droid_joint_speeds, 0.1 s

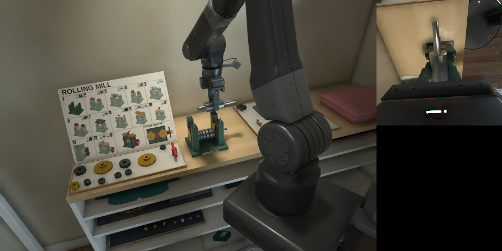R joints 12 28 104 0 48 108, 428 -149 178, 0 -1 -100, -87 50 0, 39. Torso joints 478. Camera -110 457 629, 63 -55 -55, -70 -71 -9

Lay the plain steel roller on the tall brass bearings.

[-0.26, 0.05, 0.00, 0.00, -0.05, 0.26, 0.73, 0.000]
